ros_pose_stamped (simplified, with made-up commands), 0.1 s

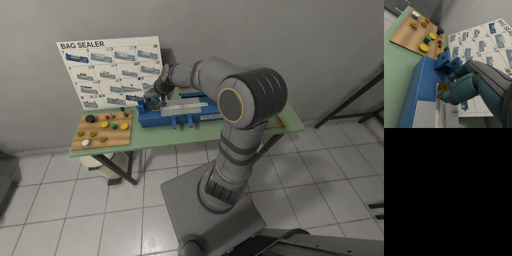R 472 93 867, 0 0 -100, 73 68 0, 8, tips 13 25 104, 12 55 105, 6 36 59. Base. Head -25 57. Camera 3 129 1373, 49 -23 -84, -42 -91 0
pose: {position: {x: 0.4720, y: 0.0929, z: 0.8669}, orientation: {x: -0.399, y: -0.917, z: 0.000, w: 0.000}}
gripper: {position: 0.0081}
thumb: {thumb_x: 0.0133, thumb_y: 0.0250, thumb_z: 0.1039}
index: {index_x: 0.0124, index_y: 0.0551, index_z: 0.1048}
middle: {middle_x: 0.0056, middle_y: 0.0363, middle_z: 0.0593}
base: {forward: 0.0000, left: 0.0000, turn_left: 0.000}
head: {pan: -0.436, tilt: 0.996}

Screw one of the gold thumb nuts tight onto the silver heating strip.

pose: {position: {x: 0.4727, y: 0.0927, z: 0.8667}, orientation: {x: -0.485, y: -0.874, z: 0.000, w: 0.000}}
gripper: {position: 0.0000}
thumb: {thumb_x: 0.0156, thumb_y: 0.0490, thumb_z: 0.0943}
index: {index_x: 0.0172, index_y: 0.0310, index_z: 0.0952}
middle: {middle_x: 0.0056, middle_y: 0.0363, middle_z: 0.0570}
base: {forward: 0.0001, left: 0.0001, turn_left: 0.000}
